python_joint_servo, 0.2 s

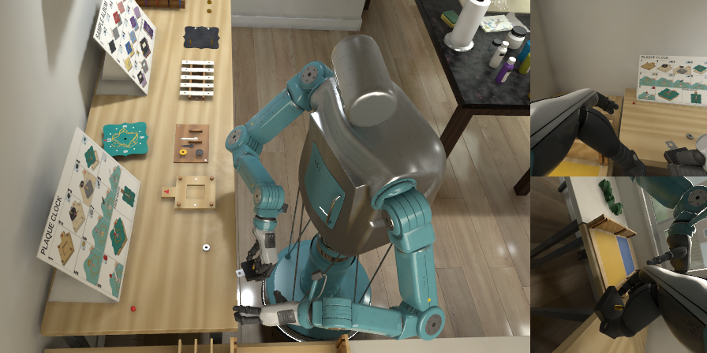R joints 52 7 -72 110 29 -73 -12, 385 121 81, 42 0 -91, 0 100 0, 35, tips 15 11 125, 15 77 125, 6 45 63. L joints -4 36 15 132 61 -62 36, 429 242 151, 17 -68 -71, -98 -12 -12, 96, tips 15 12 123, 21 -106 124, 4 -106 125. Torso joints 308. Base. Camera 691 678 1333, -29 -54 -79, -92 37 8
right.servo_j([0.902, 0.114, -1.254, 1.922, 0.509, -1.267, -0.208])
right.gripper.move(0.035)
right.move_thumb(0.015, 0.011, 0.125)
right.move_index(0.015, 0.077, 0.125)
right.move_middle(0.006, 0.045, 0.063)
left.servo_j([-0.071, 0.625, 0.256, 2.301, 1.063, -1.074, 0.630])
left.gripper.move(0.096)
left.move_thumb(0.015, 0.012, 0.123)
left.move_index(0.021, -0.106, 0.124)
left.move_middle(0.004, -0.106, 0.125)
torso.move(0.308)
base.move(0.000, 0.000, 0.000)

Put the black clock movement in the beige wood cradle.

right.servo_j([0.901, 0.121, -1.251, 1.926, 0.513, -1.263, -0.209])
right.gripper.move(0.019)
right.move_thumb(0.016, 0.026, 0.123)
right.move_index(0.016, 0.063, 0.123)
left.servo_j([-0.065, 0.624, 0.247, 2.304, 1.052, -1.078, 0.638])
base.move(0.001, -0.004, -0.007)
